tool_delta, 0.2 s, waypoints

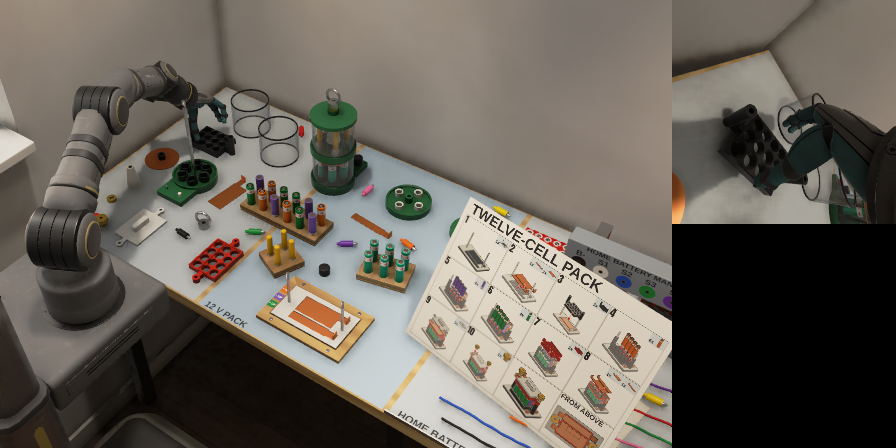R -308 1159 1547, 16 98 -12, 57 0 82, 76, tips 13 -5 104, 18 84 105, 4 84 105. Base. Camera 2029, 0 69 72, 100 0 0

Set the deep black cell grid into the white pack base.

R501500506500500500501t500499500i500500500m500501499
